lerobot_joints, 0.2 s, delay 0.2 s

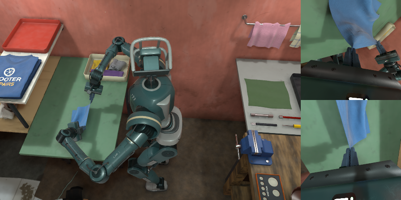R joints 89 44 -94 119 72 -74 -15, 448 -114 921, 31 14 -94, 95 3 32, 2. L joints 63 49 -66 94 116 -75 46, 443 121 922, -21 -70 -68, 24 -71 66, 2. Torso joints 363. Base. Camera -63 914 2274, 7 -61 -79, -100 -9 -1
{"right_j1.pos": 89.4, "right_j2.pos": 43.6, "right_j3.pos": -93.7, "right_j4.pos": 118.8, "right_j5.pos": 71.5, "right_j6.pos": -74.3, "right_j7.pos": -15.0, "right_grip.pos": 2, "left_j1.pos": 63.2, "left_j2.pos": 48.9, "left_j3.pos": -66.2, "left_j4.pos": 94.5, "left_j5.pos": 116.4, "left_j6.pos": -75.1, "left_j7.pos": 46.3, "left_grip.pos": 2, "t1.pos": 363.3, "forward.pos": 0.0, "left.pos": 0.0, "turn_left.pos": 0.0}

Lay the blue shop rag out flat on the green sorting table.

{"right_j1.pos": 86.0, "right_j2.pos": 45.1, "right_j3.pos": -97.8, "right_j4.pos": 126.4, "right_j5.pos": 63.1, "right_j6.pos": -74.0, "right_j7.pos": -8.2, "right_grip.pos": 0, "left_j1.pos": 59.8, "left_j2.pos": 50.9, "left_j3.pos": -68.8, "left_j4.pos": 100.6, "left_j5.pos": 113.0, "left_j6.pos": -73.8, "left_j7.pos": 34.1, "left_grip.pos": 0, "t1.pos": 362.5, "forward.pos": -0.1, "left.pos": 0.0, "turn_left.pos": 0.0}
